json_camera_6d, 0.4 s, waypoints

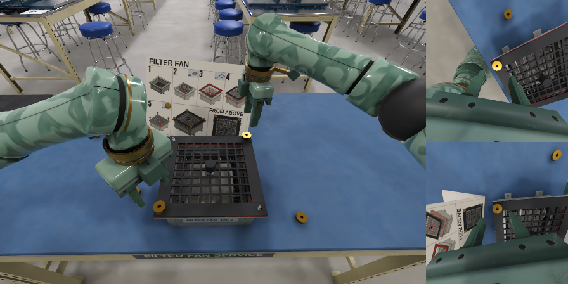R 111 -78 550, 0 69 72, 16 71 -68, 52. L -125 97 383, 0 69 72, 63 -56 54, 52. Base. Head 0 46. Camera 551, 0 -69 -72
{"right": {"position": [0.111, -0.078, 0.550], "rotation": [0.987, -0.117, 0.109, 0.160, 0.715, -0.681], "gripper": 0.052}, "left": {"position": [-0.125, 0.097, 0.383], "rotation": [-0.774, -0.456, 0.439, 0.634, -0.556, 0.538], "gripper": 0.052}, "base": [0.000, 0.000, 0.000], "head": [0.001, 0.804]}

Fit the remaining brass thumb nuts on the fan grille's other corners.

{"right": {"position": [0.123, -0.058, 0.541], "rotation": [0.813, -0.421, 0.403, 0.583, 0.586, -0.563], "gripper": 0.052}, "left": {"position": [-0.139, 0.091, 0.395], "rotation": [-0.971, -0.171, 0.166, 0.239, -0.697, 0.677], "gripper": 0.052}, "base": [0.000, 0.000, 0.000], "head": [0.000, 0.804]}
